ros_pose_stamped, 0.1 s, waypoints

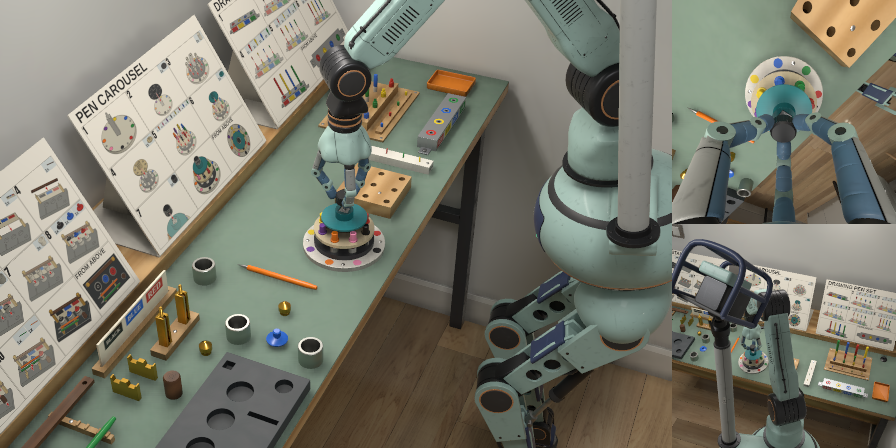R 403 213 120, 0 0 -100, -100 7 0, 25, tips 0 -21 146, 18 10 147, -18 10 146. Base. Camera 59 1637 1187, 19 -77 -61, -97 -25 0
pose: {position: {x: 0.4034, y: 0.2131, z: 0.1204}, orientation: {x: -0.683, y: 0.730, z: -0.001, w: 0.000}}
gripper: {position: 0.0254}
thumb: {thumb_x: 0.0000, thumb_y: -0.0212, thumb_z: 0.1462}
index: {index_x: 0.0176, index_y: 0.0100, index_z: 0.1469}
middle: {middle_x: -0.0179, middle_y: 0.0102, middle_z: 0.1462}
base: {forward: 0.0000, left: 0.0000, turn_left: 0.000}

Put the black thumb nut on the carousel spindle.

pose: {position: {x: 0.4025, y: 0.2129, z: 0.1110}, orientation: {x: -0.680, y: 0.733, z: -0.003, w: -0.001}}
gripper: {position: 0.0105}
thumb: {thumb_x: 0.0000, thumb_y: -0.0150, thumb_z: 0.1436}
index: {index_x: 0.0103, index_y: 0.0049, index_z: 0.1437}
middle: {middle_x: -0.0117, middle_y: 0.0061, middle_z: 0.1433}
base: {forward: -0.0001, left: 0.0000, turn_left: 0.000}
